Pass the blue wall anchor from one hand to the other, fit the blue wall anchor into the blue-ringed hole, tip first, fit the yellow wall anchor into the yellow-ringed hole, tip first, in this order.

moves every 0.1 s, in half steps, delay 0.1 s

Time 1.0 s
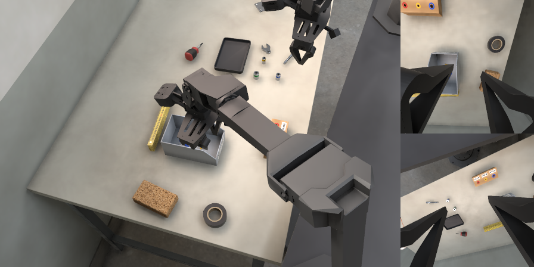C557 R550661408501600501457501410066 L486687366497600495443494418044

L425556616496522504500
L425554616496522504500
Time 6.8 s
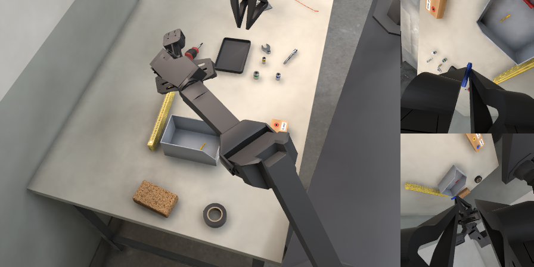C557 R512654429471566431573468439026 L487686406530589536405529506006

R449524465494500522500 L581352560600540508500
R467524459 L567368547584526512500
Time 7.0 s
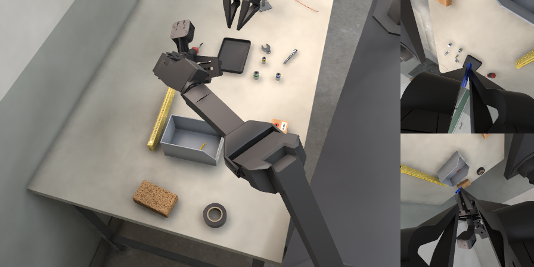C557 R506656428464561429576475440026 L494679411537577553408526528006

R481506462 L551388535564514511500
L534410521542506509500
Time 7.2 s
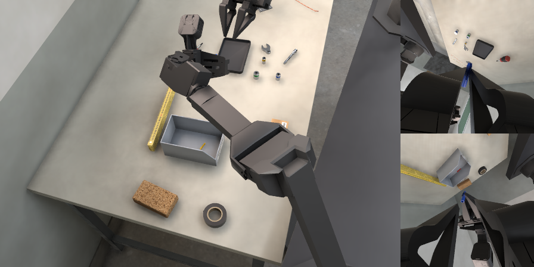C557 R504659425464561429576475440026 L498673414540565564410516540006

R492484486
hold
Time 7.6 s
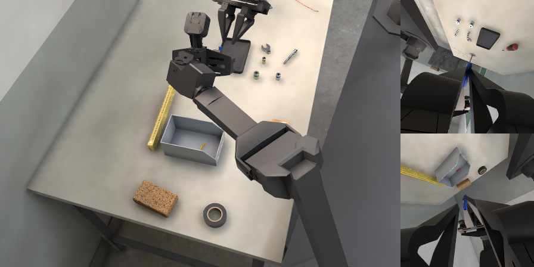C557 R503661423464560429576475440026 L501670416540559570410512542006

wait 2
R486482486488496502500
R474484477480494498500
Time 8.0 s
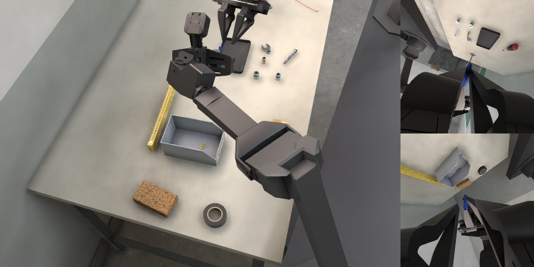C557 R503661423464560429576475440026 L501670416540559570410512542006

R473488473
R474488479488496500500
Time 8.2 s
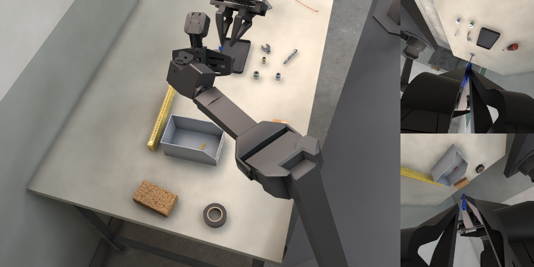C557 R501661421466557425577471443026 L501670416540559570410512542006

R480484484
R486482486
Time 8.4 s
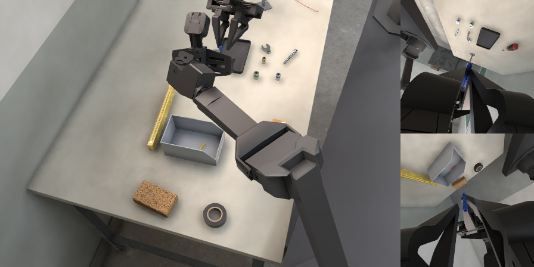C557 R500662420468556424577469445026 L501670416540559570410512542006

hold
hold
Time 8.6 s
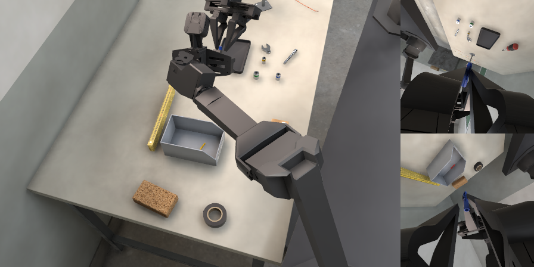C557 R498662419468555423577469445026 L501670416540559570410512542006

hold
hold
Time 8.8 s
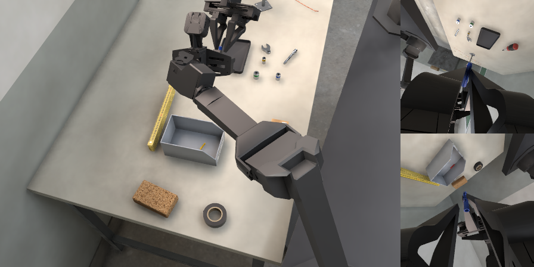C557 R498662419468555423577469445026 L501670416540559570410512542006

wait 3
R500478496498500504474
hold
hold
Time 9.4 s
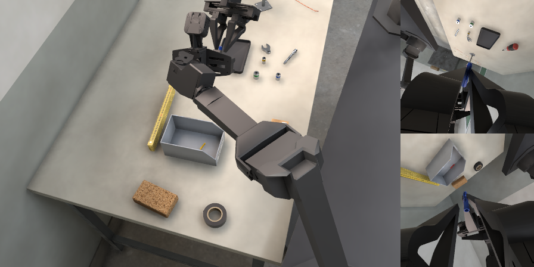C557 R498662419468555423577469445020 L501670416540559570410512542006

R500476494
hold
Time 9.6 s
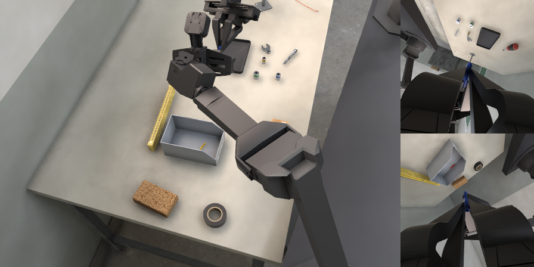C557 R498662419468555423577468445007 L501670416540559570410511542006

hold
L504444500510498504518
hold
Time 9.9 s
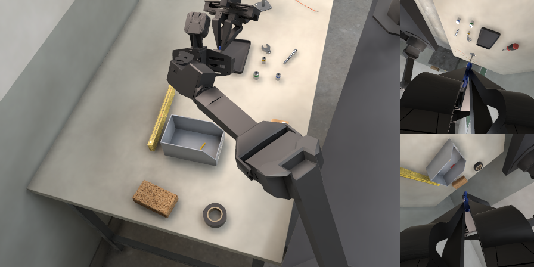C557 R498662419468555423577468445006 L501670416540559570410511542008

hold
L506442500510500504500
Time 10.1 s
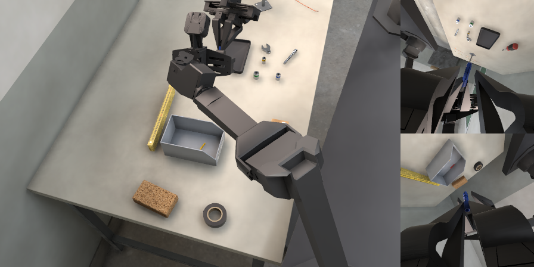C557 R498662419468555423577468445007 L501670416540559570410511542024

L502438492
L496432482
L483420460
L467404431
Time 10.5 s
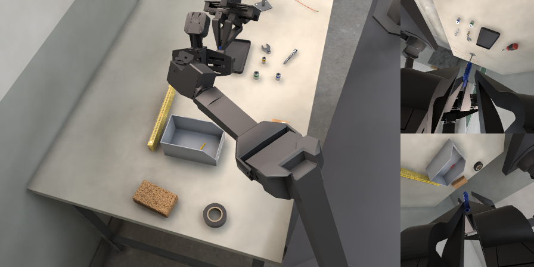C557 R498662419468555423577468445007 L501670416540559570410511542024

R506468490 L454430415494502512503
R516454482502500504500 L448490411467502525500
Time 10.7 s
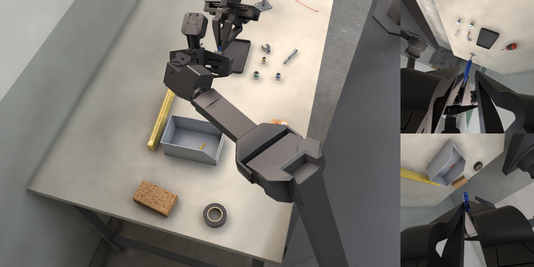C557 R498662419468555423577468445007 L499668412541559570410512542024

R531470463512500498500 L450556417445506539507
R543512435524500487500 L454592425435512551500
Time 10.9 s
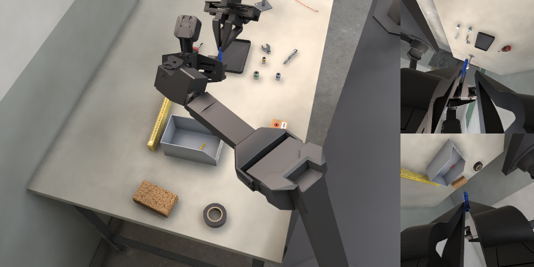C557 R499663418468556423577468444007 L495667405539564566410512542024

R558538409534500483500 L455612433435520559510
R570552391540502483500 L457636435435528559500
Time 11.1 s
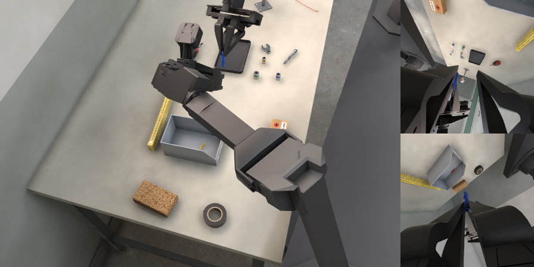C557 R501666415470561427575467442007 L491674399532579552410508542031

R575566384544504485500 L461640443443532555500
R579570382546504491500 L469636453455530545500
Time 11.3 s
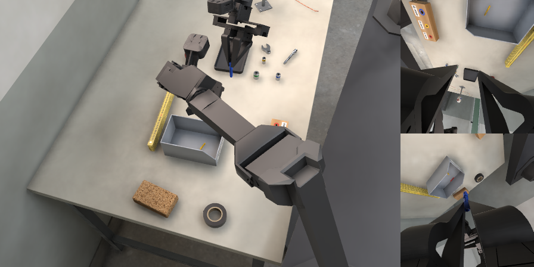C557 R506670408474571434572469438007 L488685393521591534412503547034

R579568382546504497500 L479618468469522531500
R577564382546504505500 L488590484484514520500
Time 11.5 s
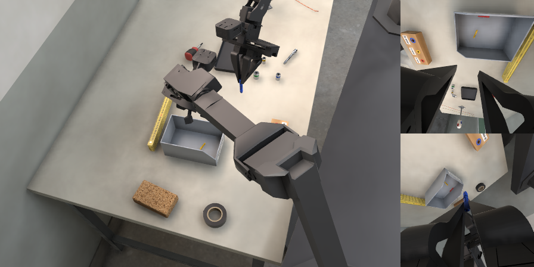C557 R512677399477580444569473433007 L485696389511597519416499554034

R573568384542504511500 L496556494
R568574391538504515500 L500528500
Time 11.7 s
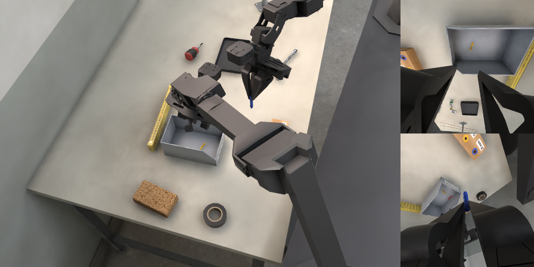C557 R518684391477587455568481429007 L484705387506599512419497558034

R556578413530502517500 L500510502500502502500
R537574443
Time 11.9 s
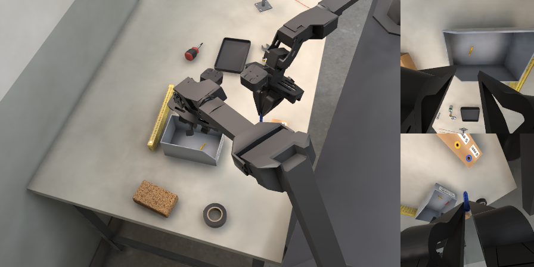C557 R524691383475591466567491426007 L484709387504599511419497559034

R519558468
R508546490
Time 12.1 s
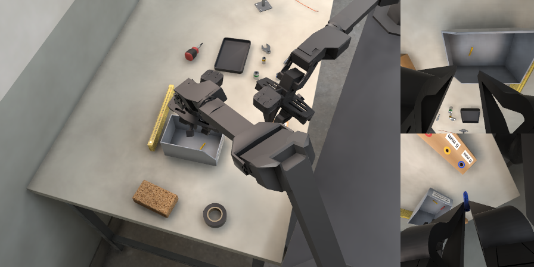C557 R528699376471592473567499426007 L484710387504599511419497559034

R502528498
hold
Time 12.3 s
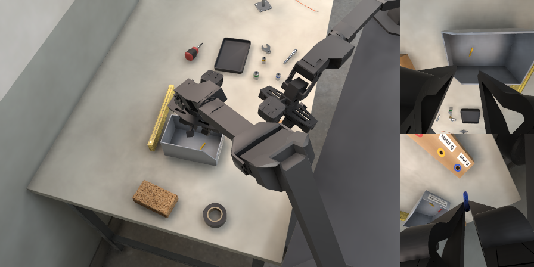C557 R529703376470592473567500426007 L484710387504599511419497559034

hold
hold
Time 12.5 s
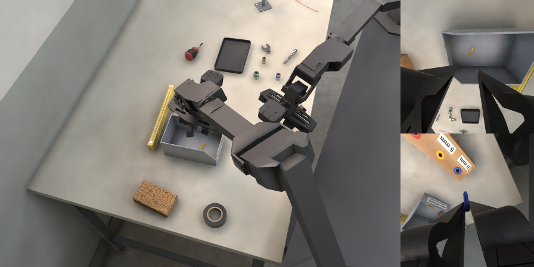C557 R529705376470592474567500426007 L484710387504599511419497559034

hold
hold
hold
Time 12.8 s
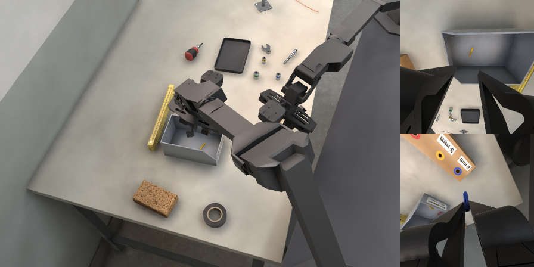C557 R529706376470592474567501426007 L484710387504599511419497559034

hold
R500496504498500498500
R500502512496500496500
R500508520494500494500
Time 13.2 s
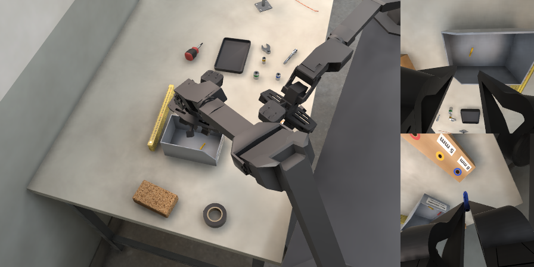C557 R529706376471592473567500426007 L484710387504599511419497559034

R497508524494500494500
R498506518
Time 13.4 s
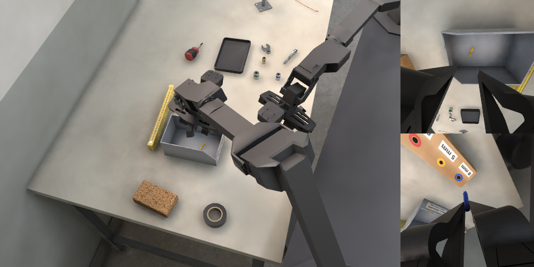C557 R530710378474593473567498426007 L484710386504599511419497559034

R500506508
R500502500
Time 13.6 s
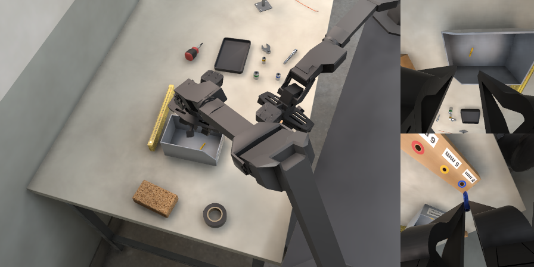C557 R530713380476593473567496426007 L484710386504599511419497559034

R500498498494500504500
R498490496
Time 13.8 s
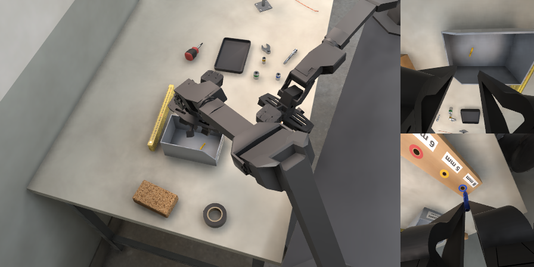C557 R531715380476593473567496426007 L484710386504599511419497559034

hold
hold
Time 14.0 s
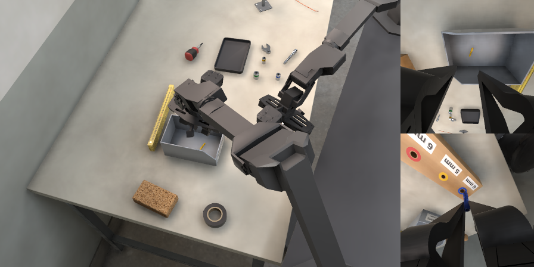C557 R531716380476593472567495426007 L484710386504599511419497559034

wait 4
R490480500
R484482502
R482484504
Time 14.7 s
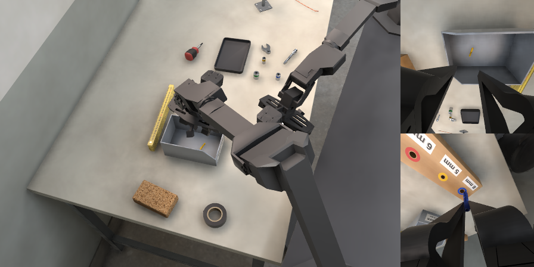C557 R531716380476593472567495426007 L484710386504599511419497559034

R482486504
R484486500
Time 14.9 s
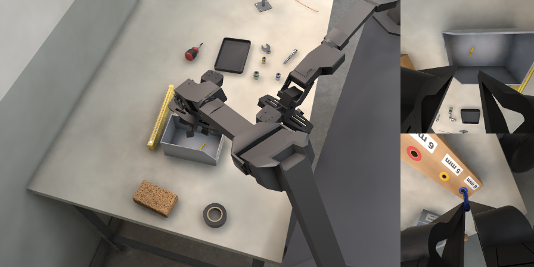C557 R530717381476593472567495426007 L484710386504599511419497559034

hold
hold
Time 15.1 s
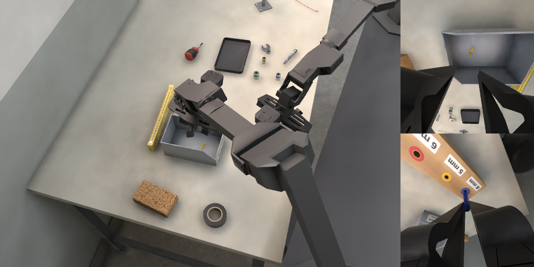C557 R530717381476593472567495426007 L484710386504599511419497559034

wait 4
R490480492
R492480490
R492482490
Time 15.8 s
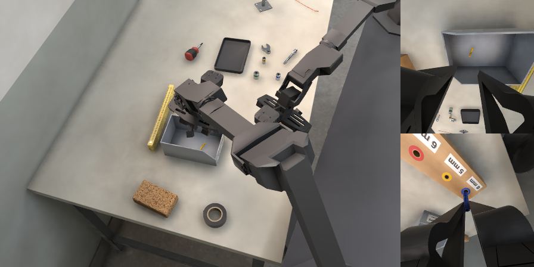C557 R530717381476593472567495426007 L484710386504599511419497559034

R492484490
R492486490
hold
